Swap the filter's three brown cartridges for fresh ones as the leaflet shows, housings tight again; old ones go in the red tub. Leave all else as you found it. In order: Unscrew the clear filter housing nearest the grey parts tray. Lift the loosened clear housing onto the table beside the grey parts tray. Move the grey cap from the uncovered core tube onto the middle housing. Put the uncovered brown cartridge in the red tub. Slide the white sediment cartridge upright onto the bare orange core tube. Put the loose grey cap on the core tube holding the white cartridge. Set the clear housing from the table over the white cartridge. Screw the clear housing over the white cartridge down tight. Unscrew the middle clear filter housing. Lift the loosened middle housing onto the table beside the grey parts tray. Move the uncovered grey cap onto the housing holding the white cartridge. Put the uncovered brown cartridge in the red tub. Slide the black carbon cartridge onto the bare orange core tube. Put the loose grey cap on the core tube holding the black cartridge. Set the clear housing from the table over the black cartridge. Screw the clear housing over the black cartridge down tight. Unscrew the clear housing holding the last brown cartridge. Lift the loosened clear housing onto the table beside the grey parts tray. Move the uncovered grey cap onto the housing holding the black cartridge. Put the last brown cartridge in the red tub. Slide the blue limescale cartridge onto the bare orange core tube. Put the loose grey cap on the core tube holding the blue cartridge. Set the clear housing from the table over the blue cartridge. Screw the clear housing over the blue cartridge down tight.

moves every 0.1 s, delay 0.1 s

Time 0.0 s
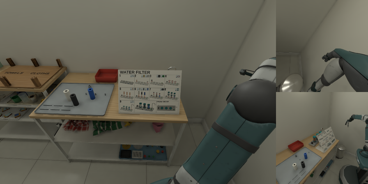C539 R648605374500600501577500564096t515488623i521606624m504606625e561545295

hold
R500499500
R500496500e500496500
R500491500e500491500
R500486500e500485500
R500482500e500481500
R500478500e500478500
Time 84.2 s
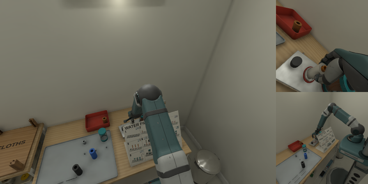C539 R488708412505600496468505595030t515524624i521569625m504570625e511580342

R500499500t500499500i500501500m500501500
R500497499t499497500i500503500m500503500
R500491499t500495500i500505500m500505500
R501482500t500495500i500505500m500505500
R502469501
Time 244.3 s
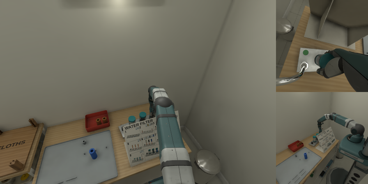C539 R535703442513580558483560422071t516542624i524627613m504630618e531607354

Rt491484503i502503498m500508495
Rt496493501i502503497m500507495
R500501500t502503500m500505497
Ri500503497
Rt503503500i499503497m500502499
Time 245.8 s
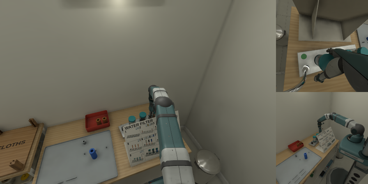C539 R538701440535580549453560435096t512522628i526640601m504646609e531607354

R507499491500561500500t499498500
R505500490500561500500i500501499
R502499489500562500500
R500500488500562500500
R498500489500561500500
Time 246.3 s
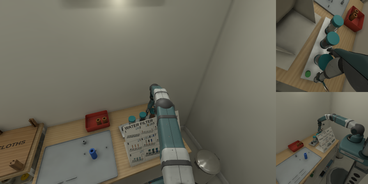C539 R541701433560580491421560512096t511520628i527642599m504646609e533610355

R496500490500561500500
R494500491500562500500t501500500
R492500492500562500500
R490500494500562500500
R489499497500561500500
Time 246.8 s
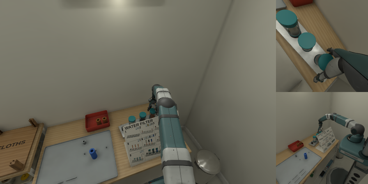C539 R536701426520580443474560575096t512520628i527642599m504646609e534607354

R488500499500562500500
R488499502501562500500
R489500504500562500500
R491499507500562500500
R492500509500562500500
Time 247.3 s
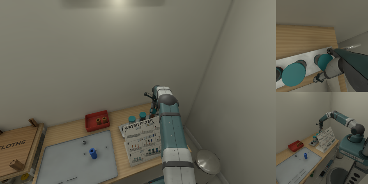C539 R528701428458580456555560558096t512520628i527642599m504646609e534601353

R494500510501562500500
R496500510501561500500
R499500511500561500500
R502500512500562500500
R504501511500562500500
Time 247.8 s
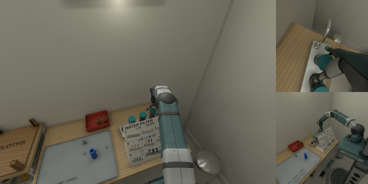C539 R526701436442580517577560478096t512520628i527642599m504646609e532598352

R506503510500562500500
R507505509500560500500
R507506507500552500500
R506505505500542500500
R504503502500525500500
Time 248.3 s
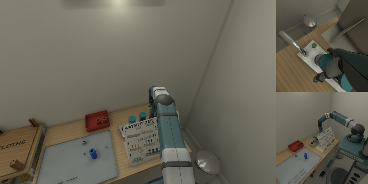C539 R531703442481580557525560424096t512520628i527642599m504646609e531603353

hold
hold
hold
Rt503497500i498497504m500492506
Rt502498500i498498503
Rt499498500i498497503m500492506
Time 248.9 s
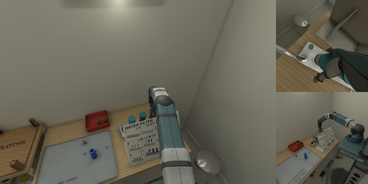C539 R531703442486580559519560423096t514519628i525640601m504641613e531604353

Rt502515499i499495505m500494504
Rt502518499i499494506m500495503
Rt502518498i499493506
Ri499493506m500497501
Ri500494505
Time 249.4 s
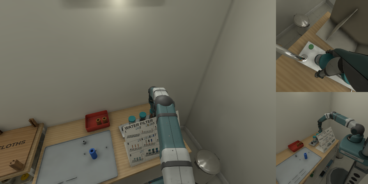C539 R531703442486580559519560423080t515537627i523631610m504633618e531604354

Ri500493505m500497501
Ri500492505m500497501
Rt500502499i499492505
Rt500506498i499492505
R500500501500497500500t499507497
R497500500500483500500t499506498m501498501
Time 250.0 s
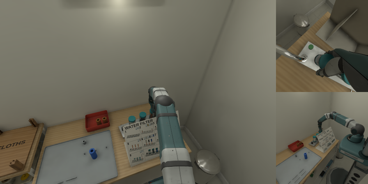C539 R531703442485580558519560422072t515540625i523624615m504629620e531604354

R494500499501467500500i498492504
R492499496501452500500t499505498m501499500
R491499493501443500500
R492499490501439500500
R494499489501438500500
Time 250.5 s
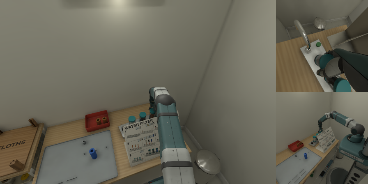C539 R527703438450580534566560455070t514541624i523624615m504629619e532601353

R497499488500437500500
R500499487500437500500
R503499487500438500500
R505499488500439500500
R508499490500439500500
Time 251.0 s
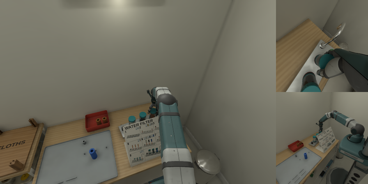C539 R526703430447580471570560538070t514541624i523624615m504629619e534601353

R510499491500438500500
R511499493500438500500
R513499496499438500500
R514499499499439500500
R514499501499439500500
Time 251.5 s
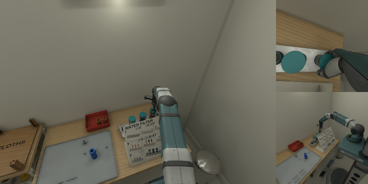C539 R533703426502580440498560580070t514541624i523624615m504629619e535606354

R513499504499438500500m499500501
R512499506499439500500t498504499m499499502
R510499509499439500500m499498502
R508499511499439500500t497504499m499497502
R505499512499438500500m500496502
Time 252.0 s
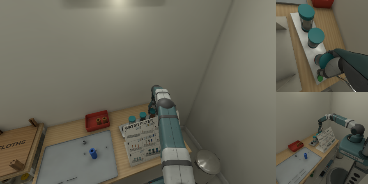C539 R541703430554580474428560535071t514541624i523624614m504629620e533611355

R503499512500438500500t497504498m500497501
R500499512500439500500
R497499512500439500500
R493499512500438500500
R491499510500440500500
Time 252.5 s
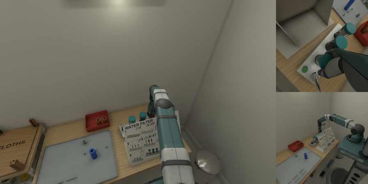C539 R540703438548580535436560452070t511542623i523625614m503629620e531610354

R491499507501447500500
R492499505501458500500
R495499503501475500500
hold
hold
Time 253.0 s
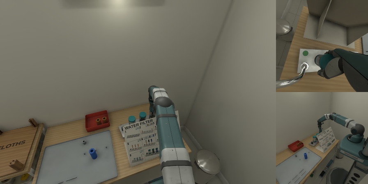C539 R535703442513580558483560422070t511542624i523624615m503629620e531606354

hold
Rt500489503i501503498m500508495
Rt501484503i502503497
Rt501483503i503503498m500508495
Rt500498500i503503497m500507495
Rt501507499i501504497m500505497
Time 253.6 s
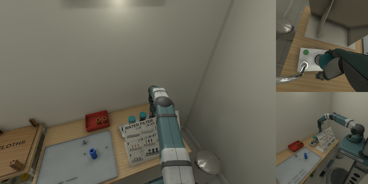C539 R535703442513580559483560422091t512526627i525628612m503638614e531606354

Ri500505496m501503498
Rt502505500i499507495m501502499
Rt501501500i500506495m501503499
Rt500496501m501502499
Rt500494501i500503498m501502499
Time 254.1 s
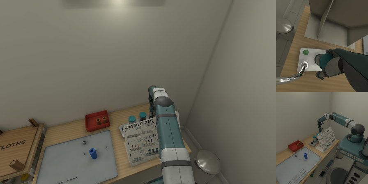C539 R535703442513580559483560422091t513534626i526636605m504644611e531606354

Rt500494501i500503497m500501499
Rt499494501
R501499500500503500500t499494500i500502497
R503496498500516500500t499494500i500502497
R505493496500533500500t499495500i501503496
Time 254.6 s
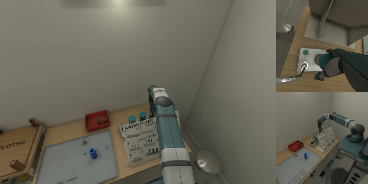C539 R535702442515580558480560423096t512524627i526639602m504645610e531606354

R507493494500548500500t500496501
R508496492499557500500i500501499
R507499491499561500500t500498500
R505500490500562500500t499501500
R503500489500562500500
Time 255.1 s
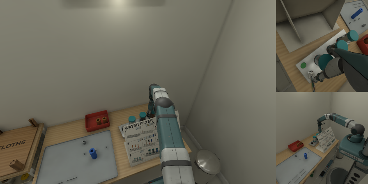C539 R540700437555580523427560468096t512520628i526641599m504645610e532609354

R501500488500562500500t500501500
R498500489500562500500t501502500
R495500490500562500500
R493500491500561500500t500501500
R492500492500562500500t499499500
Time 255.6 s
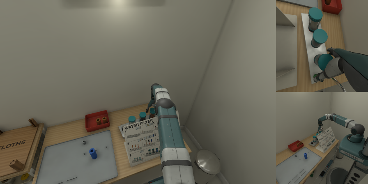C539 R539700429546580461438560551096t512522628i526641599m504645610e534609354

R490500494500562500500
R489499497500562500500
R488500500500562500500t501501500
R489499502501561500500
R490500504501561500500t500501500
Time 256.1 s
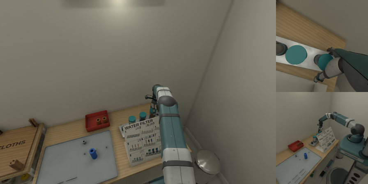C539 R532700426487580441517560578096t512521628i526641599m504645610e535603353

R490499506500562500500t500499500
R492500508500562500500
R494500510500562500500
R496500511500562500500
R498500511500562500500
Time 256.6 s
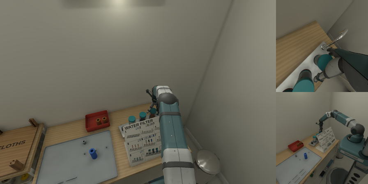C539 R526700432442580485577560520096t512521628i526641599m504645610e533598352

R501500511500562500500
R504501511500562500500
R506503511500562500500
R507505509500560500500
R507506507500552500500
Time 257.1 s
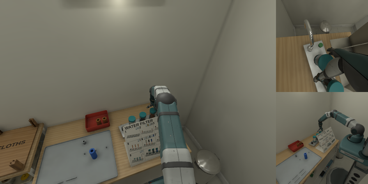C539 R528701440460580545554560441096t512521628i526641599m504645610e531601353

R507505505500541500500
R505503503500524500500
R502501501500510500500
hold
hold
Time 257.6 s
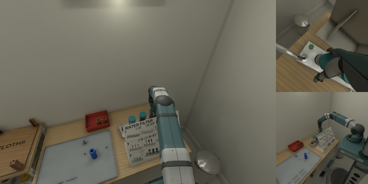C539 R531702442486580558519560422096t512521628i526641599m504645610e531604354

Rt505497500i499498503m500494504
Rt503497500i498498503m500492506
Rt499497500m500492506
Rt498507500i499496504m500492505
Rt500518499i500495505
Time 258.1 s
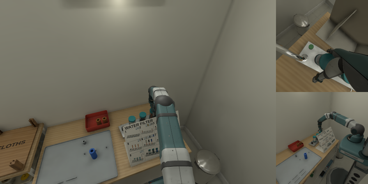C539 R531702442486580558519560422096t513519628i524639603m504635617e531604354

Rt501518498m500496502
Rt501514498i500496504m500496502
Ri499494505
Rt501504499i499494505m500497501
Ri499494505m500497501
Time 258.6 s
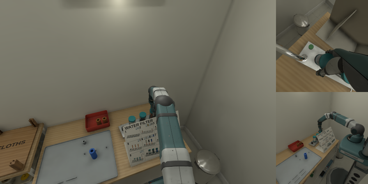C539 R531702442486580558519560422076t515539626i524630611m504630619e531604354

Ri500494504m500496501
Rt501501499i500493505m500495502
R500500500500497500500t501503499i500494504m500494503
R497500499501483500500t500504498i499496503m501494503
R494499498501466500500m501495503
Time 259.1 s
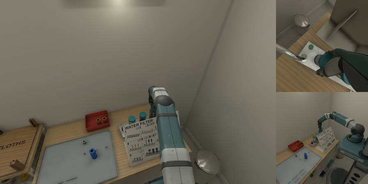C539 R531703441481580557526560424071t516540625i523625615m504628620e531603353

R492499496501451500500t499505498
R491499494501443500500i500497502m502497503
R492499492501439500500
R494499490501438500500
R497500489501438500500
